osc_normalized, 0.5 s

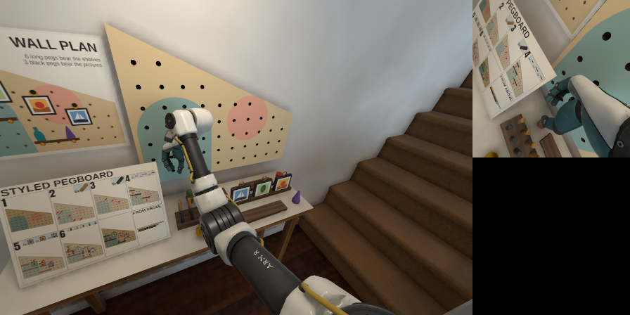R 662 -247 254, -8 6 -100, 92 38 -5, 27, tips 15 25 124, 24 67 125, 6 67 125, -10 40 66, -21 39 60. Base. Head -40 26. Camera 125 -62 647, 63 -57 -52, -64 -77 8

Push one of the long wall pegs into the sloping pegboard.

[-0.106, 0.032, -0.653, -0.066, -0.111, 0.185, 0.46, 0.000, -0.027, 0.005, 0.003, 0.023, 0.003, 0.000, 0.019, 0.006, 0.000, 0.001, 0.006, -0.001, 0.000, 0.007, 0.000, 0.000, 0.000, 0.000, 0.000]
